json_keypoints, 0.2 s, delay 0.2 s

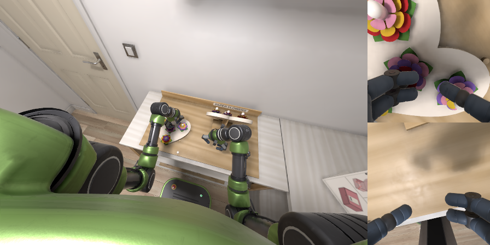R 397 -74 111, 0 0 -100, -17 -99 0, 42, tips 0 -30 130, 12 29 131, -12 29 131. L 493 199 61, 0 0 -100, 71 -71 0, 26, tips 0 22 130, 12 -21 130, -12 -21 130. Base. Camera 98 19 811, 49 14 -86, 28 -96 0
{"right": {"points": [397.7, -73.5, 231.2, 402.7, -43.2, 111.1, 392.1, -104.0, 111.2], "thumb": [0.0, -29.9, 129.8], "index": [11.5, 28.6, 130.9], "middle": [-11.5, 29.3, 131.0]}, "left": {"points": [493.5, 198.4, 181.1, 509.5, 182.4, 61.1, 477.3, 214.7, 61.1], "thumb": [0.0, 22.0, 129.6], "index": [11.5, -20.7, 130.4], "middle": [-11.5, -20.6, 129.6]}, "base": [0.0, 0.0, 0.000]}

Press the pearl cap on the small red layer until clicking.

{"right": {"points": [396.7, -74.1, 231.5, 401.6, -43.9, 111.5, 391.1, -104.4, 111.5], "thumb": [0.0, -30.0, 129.7], "index": [11.5, 28.1, 131.1], "middle": [-11.5, 29.4, 130.9]}, "left": {"points": [491.9, 198.0, 158.4, 508.3, 181.5, 38.4, 475.6, 214.4, 38.4], "thumb": [0.0, 22.1, 129.5], "index": [11.5, -21.6, 130.8], "middle": [-11.5, -21.3, 131.2]}, "base": [0.1, 0.1, 0.000]}
